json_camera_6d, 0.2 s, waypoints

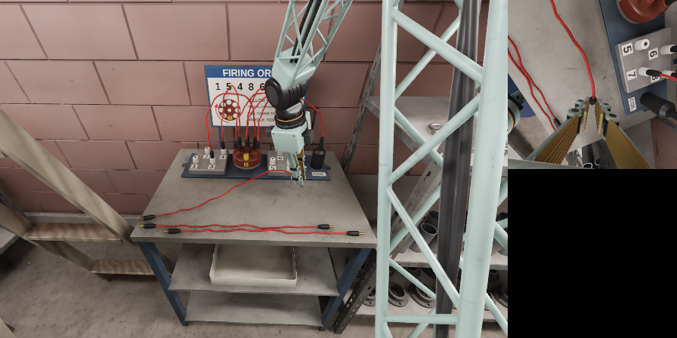R 167 30 795, 25 72 65, 46 -68 57, 15. Base. Head -12 37. Camera 612, 0 -80 -60
{"arm": {"position": [0.167, 0.030, 0.795], "rotation": [-0.852, -0.157, 0.499, 0.461, -0.676, 0.575], "gripper": 0.015}, "base": [0.000, 0.000, 0.000], "head": [-0.211, 0.643]}

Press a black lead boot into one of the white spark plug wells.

{"arm": {"position": [0.160, 0.012, 0.807], "rotation": [-0.832, -0.323, 0.451, 0.544, -0.637, 0.547], "gripper": 0.000}, "base": [0.000, 0.000, 0.000], "head": [-0.212, 0.643]}
